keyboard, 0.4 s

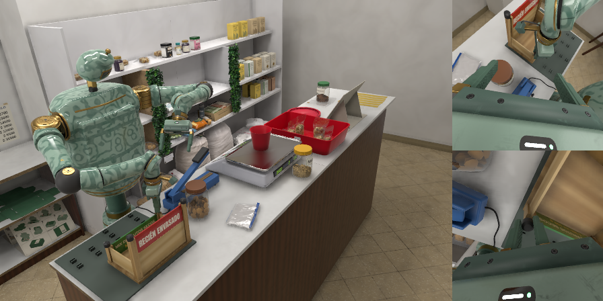R -325 832 1192, 0 100 -1, 4 -1 -100, 22. L -250 635 1333, -14 72 -68, -98 0 19, 110. Base. Camera 942, -2 44 90, 100 5 0

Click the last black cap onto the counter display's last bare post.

R> f13 x22
